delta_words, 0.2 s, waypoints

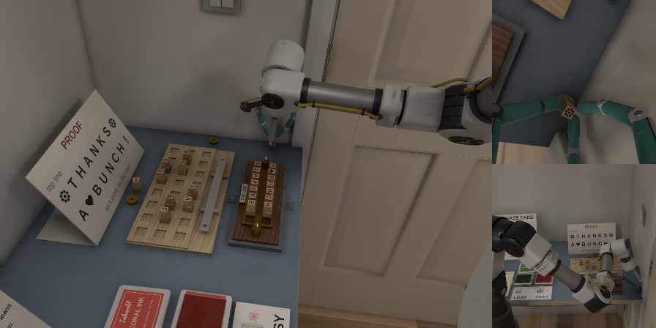R 103 654 908, 2 92 39, 18 -39 90, 16, tips 0 -22 199, 9 5 199, -9 5 200. Base. Camera 691, 3 64 77, 100 -5 0

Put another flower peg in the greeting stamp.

R right 0 close 16t500506500i497498500m503498500 B500500500
